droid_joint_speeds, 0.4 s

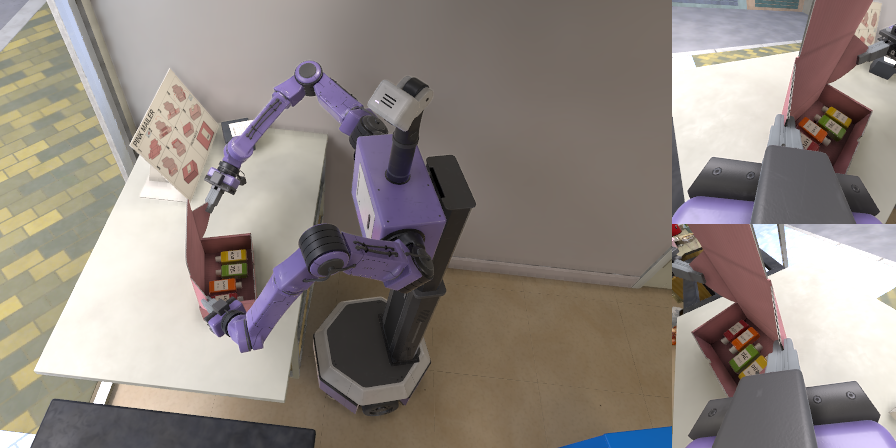R joints 113 63 50 108 -35 -14 -48, 586 -173 179, 54 68 -50, 78 -62 1, 2. L joints 134 6 -7 105 -97 66 12, 591 164 176, 54 -73 -42, -81 -59 -1, 3. Torso joints 828. Base. Camera 409 857 1394, -14 -60 -79, -98 17 5

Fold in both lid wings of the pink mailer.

[0.86, -1.11, -1.10, 0.52, 0.40, 1.61, 0.22, 0.96, 0.15, -0.22, 0.27, 0.57, 1.52, -0.03, -0.74, 0.96, 0.000, 0.000, 0.000, 0.000]
